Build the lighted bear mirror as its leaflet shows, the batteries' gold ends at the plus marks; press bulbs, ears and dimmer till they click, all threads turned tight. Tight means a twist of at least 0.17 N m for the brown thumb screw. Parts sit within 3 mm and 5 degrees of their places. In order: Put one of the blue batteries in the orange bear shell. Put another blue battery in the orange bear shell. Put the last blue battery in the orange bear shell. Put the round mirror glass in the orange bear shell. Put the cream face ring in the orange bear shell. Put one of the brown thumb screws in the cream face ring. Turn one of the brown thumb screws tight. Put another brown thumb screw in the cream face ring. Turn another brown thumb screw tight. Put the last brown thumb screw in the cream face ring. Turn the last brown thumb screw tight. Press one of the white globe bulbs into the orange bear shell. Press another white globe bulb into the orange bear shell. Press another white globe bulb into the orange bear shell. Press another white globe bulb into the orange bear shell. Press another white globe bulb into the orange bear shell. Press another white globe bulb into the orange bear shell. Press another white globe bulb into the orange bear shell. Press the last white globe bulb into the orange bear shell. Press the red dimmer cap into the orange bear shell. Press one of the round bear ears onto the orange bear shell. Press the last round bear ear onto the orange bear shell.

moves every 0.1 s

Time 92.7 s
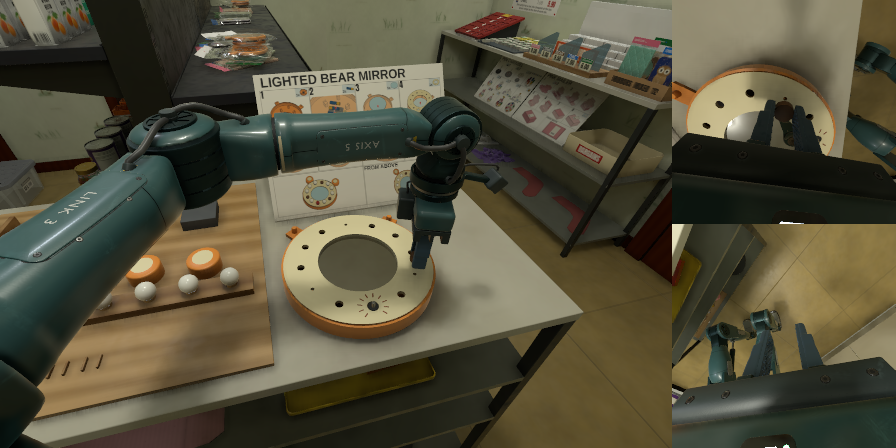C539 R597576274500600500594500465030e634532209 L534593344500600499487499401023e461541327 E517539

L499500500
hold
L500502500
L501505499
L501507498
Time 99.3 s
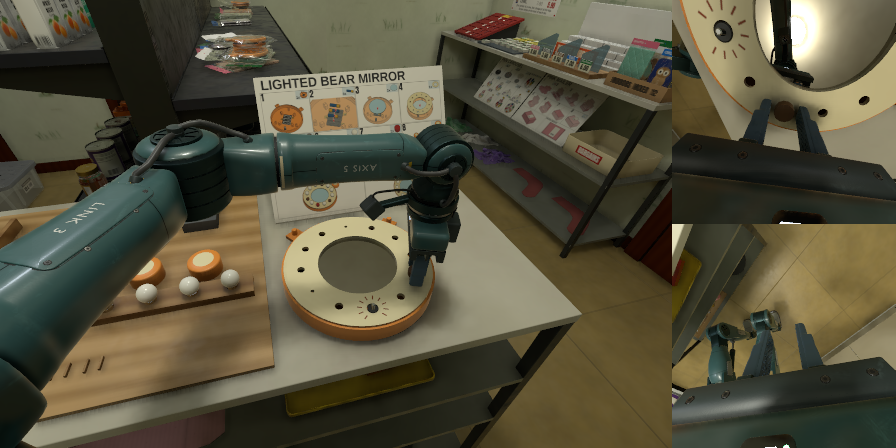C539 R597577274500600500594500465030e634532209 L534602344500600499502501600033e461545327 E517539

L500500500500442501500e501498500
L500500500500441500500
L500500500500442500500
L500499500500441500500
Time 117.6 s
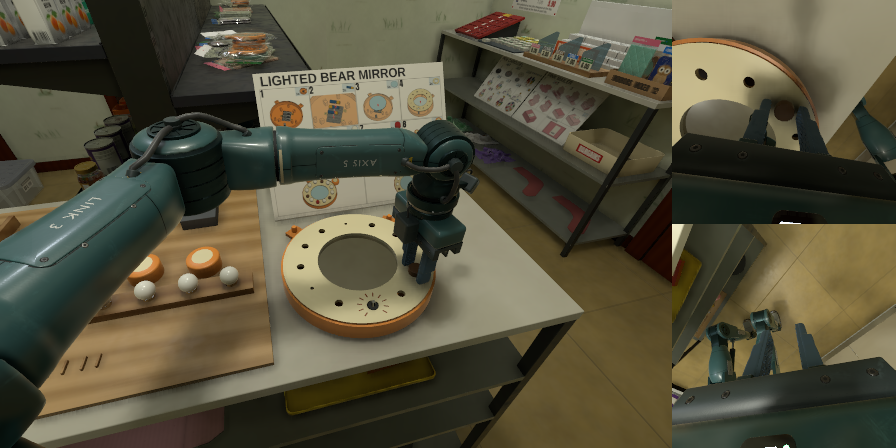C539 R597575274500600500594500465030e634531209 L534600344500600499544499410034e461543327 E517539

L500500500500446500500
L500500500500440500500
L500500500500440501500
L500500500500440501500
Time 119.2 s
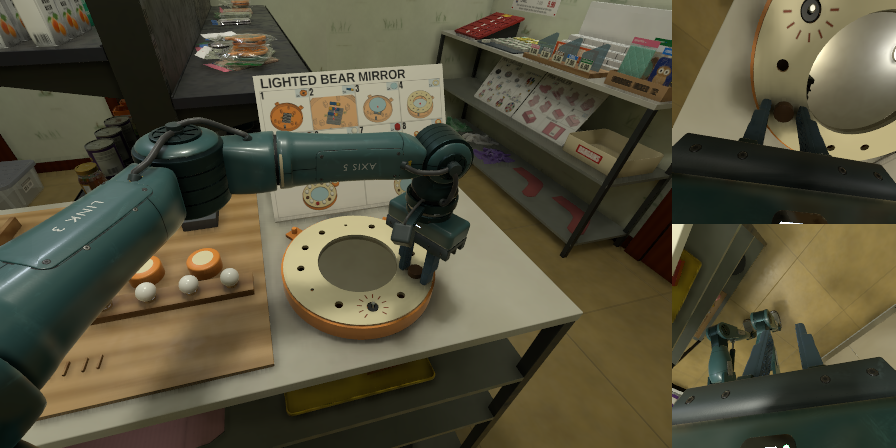C539 R597576274500600500594500465030e634532209 L534601344500600499426501567034e461544327 E517539

L500500500500439501500
L500500500500439500500
L500500500500440500500
L500500500500440501500
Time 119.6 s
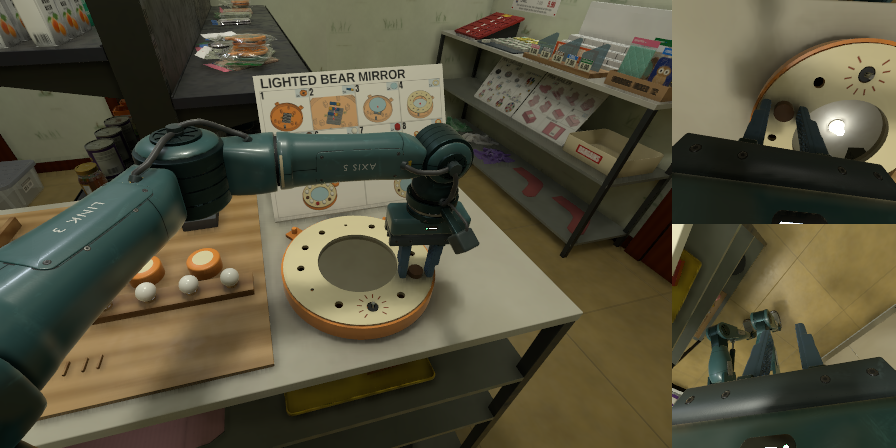C539 R597576274500600500594500465030e634532209 L534601344500600499401500483034e461545327 E517539

L500500500500453501486e501496500
L500500499500477500500
L500500500500494500500
L500500500500500500493
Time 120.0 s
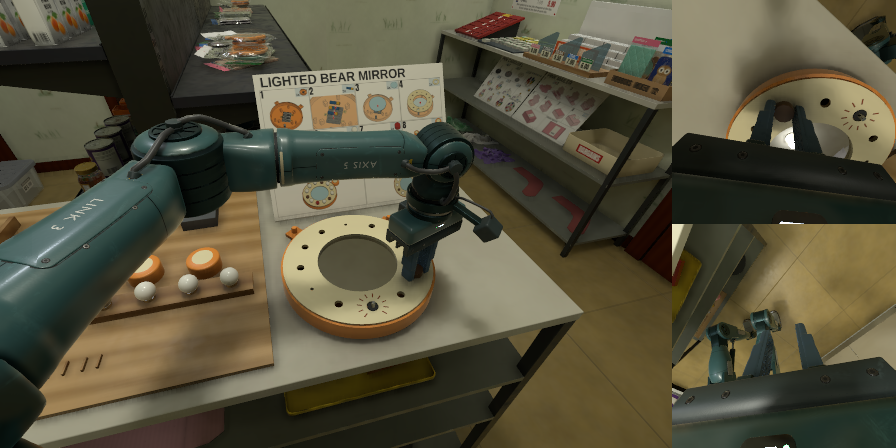C539 R597576274500600500594500465030e634532209 L534601343500600499417499444024e461544327 E517539

L500500500500513500500
L500500500500535500500
L500500500500551500500
L500500500500556499500
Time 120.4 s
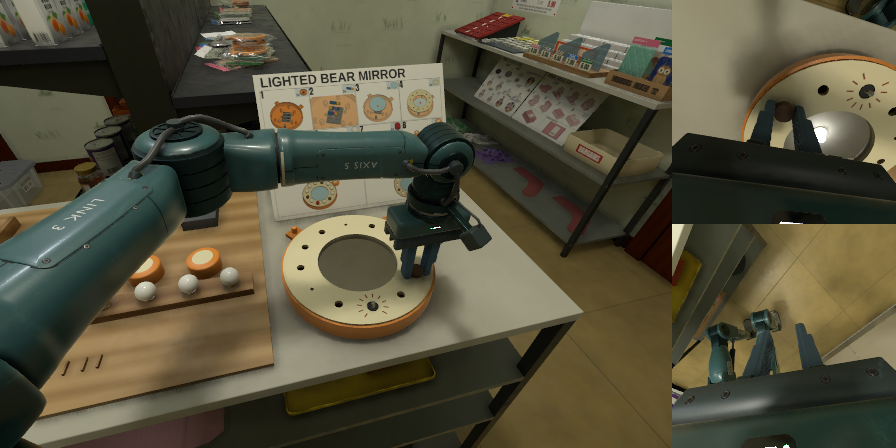C539 R597576274500600500594500465030e634532209 L534601344500600499401500484024e461544327 E517539

L500501500500557499500
L500501500500557499500
L500501500500557499500
L500501500500556499500
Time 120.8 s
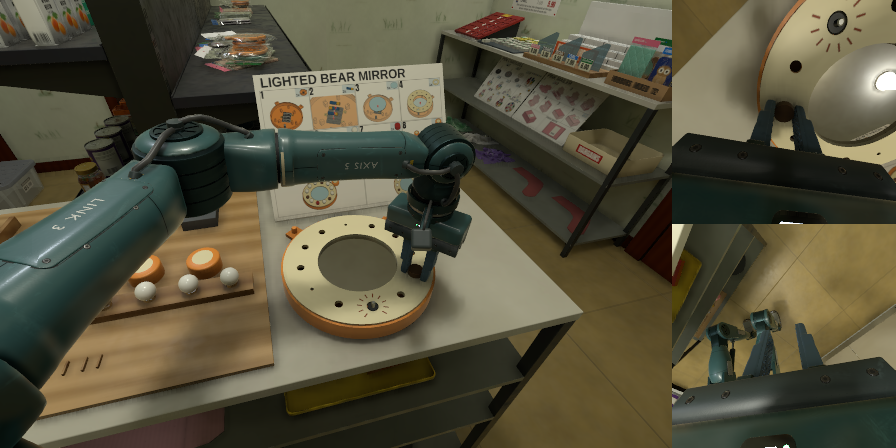C539 R597576274500600500594500465030e634532209 L534601344500600500416500555024e461543327 E517539

L500501500499557500500
L499501500499556500500
L499502500499557499500
L499502500499557499500
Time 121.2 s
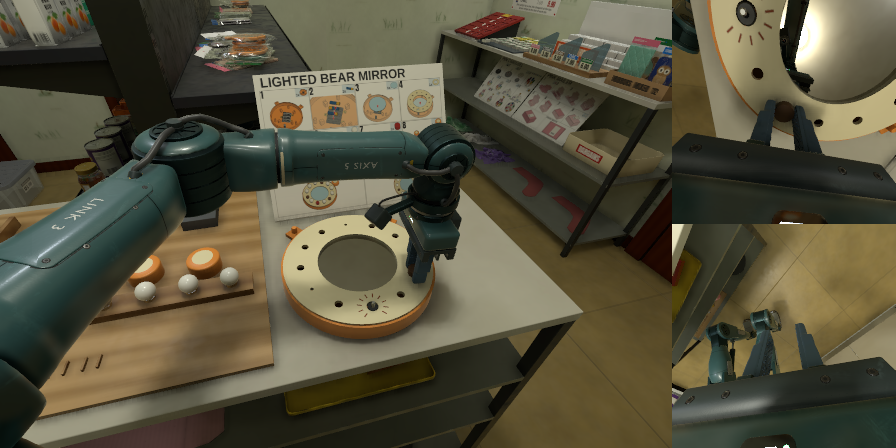C539 R597576274500600500594500465030e634532209 L534601344500600500496500600024e461543327 E517539

L499502500499557500500
L499502500500557500500
L499502500500557500500
L499502500500556500500
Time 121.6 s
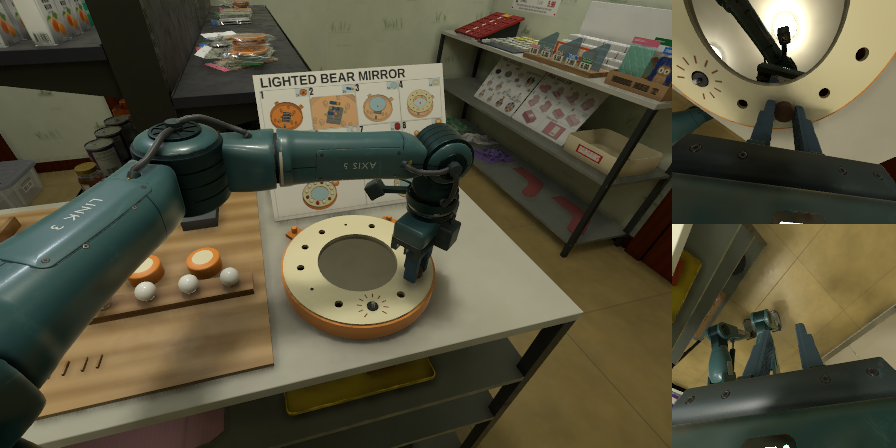C539 R597576274500600500594500465030e634532209 L534601344500600500565500576024e461544327 E517539

L500503500500556500500
L500503500500556500500
L499503500500557500500
L499503500500557500500
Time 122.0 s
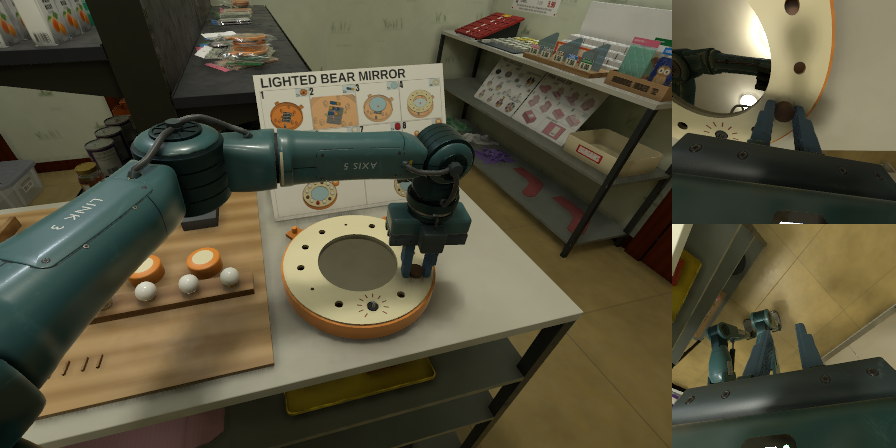C539 R597576274500600500594500465030e634532209 L534601344500600500600500493024e461543327 E517539

L500503500499557500500
L500504500499557500500
L500504500500545500500
L499503500500523500500
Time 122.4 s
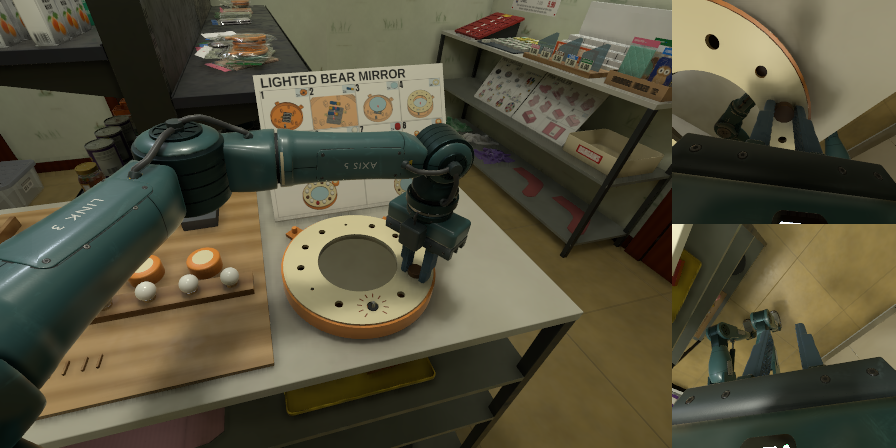C539 R597576274500600500594500465030e634532209 L534601344500600499567499426024e461544327 E517539

L499503500500507500504
hold
hold
hold
hold
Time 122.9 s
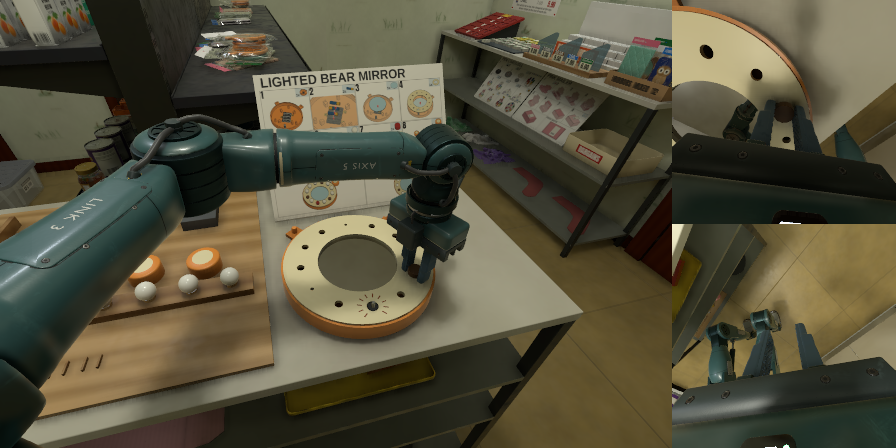C539 R597576274500600500594500465030e634532209 L534601344501600500562499422024e461544327 E517539

L500503500500516501500
L500503500500530501500
L500503500500524500500
hold
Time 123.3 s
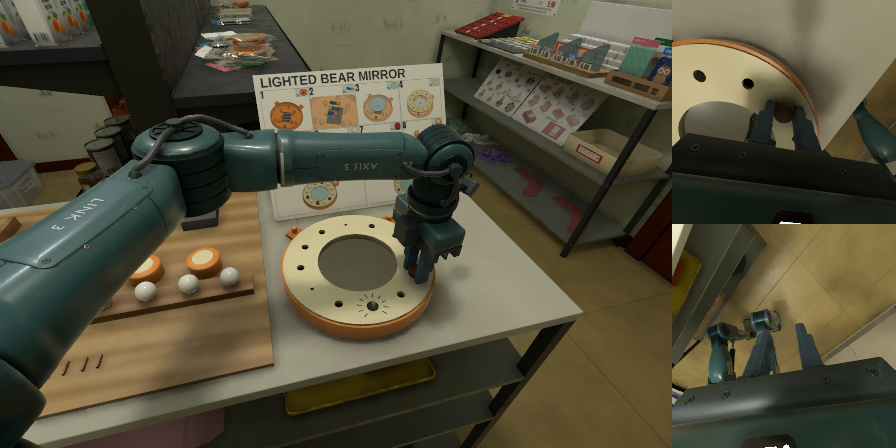C539 R597576274500600500594500465030e634532209 L534602344500600500538500407024e461543327 E517539

hold
hold
L499502500500501500512
hold
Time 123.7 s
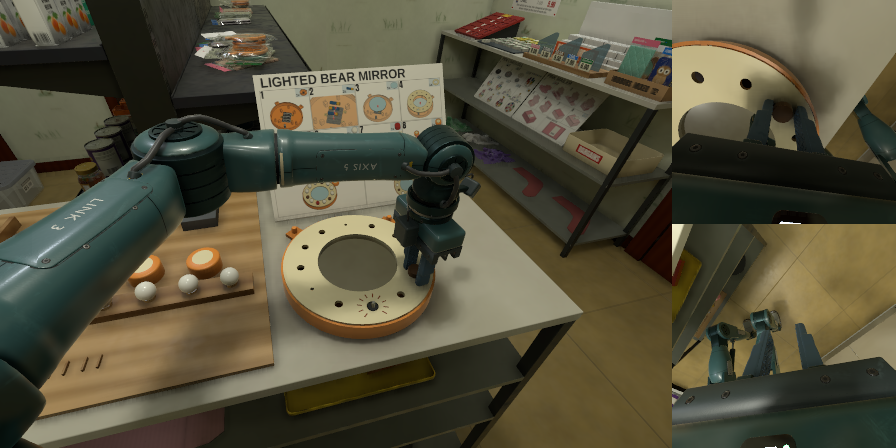C539 R597576274500600500594500465030e634532210 L534602343500600500536500407033e461544327 E517539

hold
hold
L499498502
L499490502500498500500
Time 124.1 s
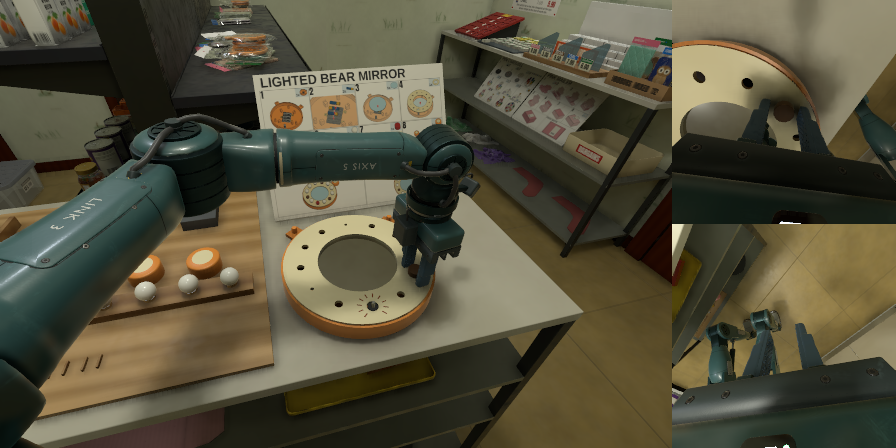C539 R597576274500600500594500465030e634532209 L534601343500600500536500407036e461543327 E517539

L490484499500494500500
L471483497500487500500
L453488495500477500503
L442494494499468500500
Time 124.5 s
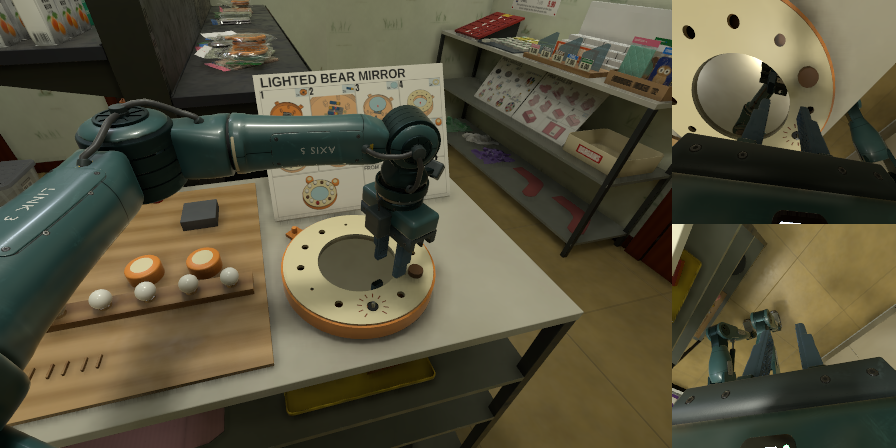C539 R597576274500600500594500465030e634532209 L520595342500600500558500419039e449540328 E517539

L439498492499462500500
L437499490499458500500
L437500489499456500500
L436500488499455501500e441496478
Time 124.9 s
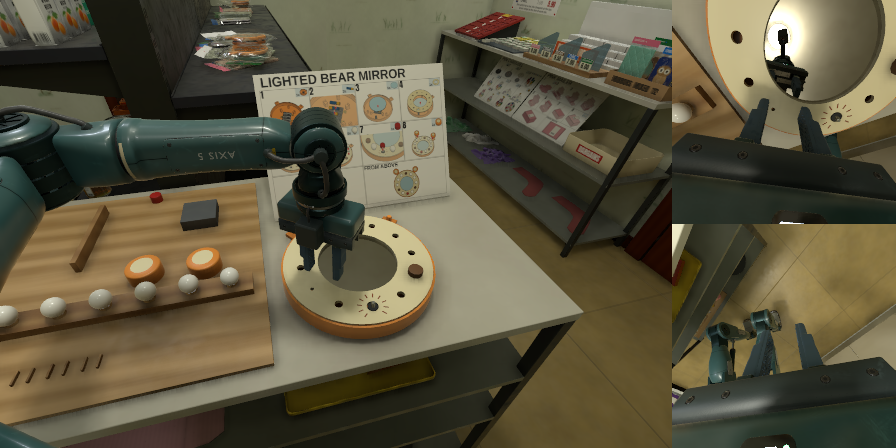C539 R597576274500600500594500465030e634532209 L493595338501600500595499468039e422540323 E517539

L437500487499454501500
L438499487499452500500
L437500486499451500500
L438500485499451501500
